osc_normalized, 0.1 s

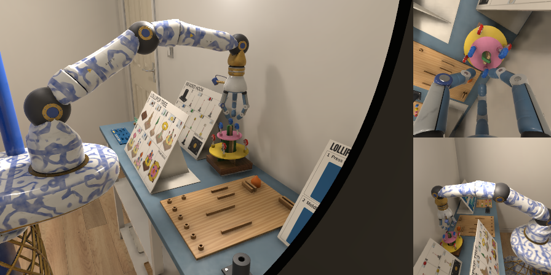R 664 4 1029, -3 1 -100, 100 -6 -3, 28, tips 0 -22 147, 19 11 147, -19 11 147. Base. Camera 90 -862 1345, 44 82 -37, 88 -47 0

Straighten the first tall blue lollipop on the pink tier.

[0.021, -0.019, -0.022, -0.004, -0.007, -0.006, 0.61, 0.000, 0.000, 0.000, 0.000, 0.000, 0.000, 0.000, 0.000, 0.000, 0.000, 0.000, 0.000]
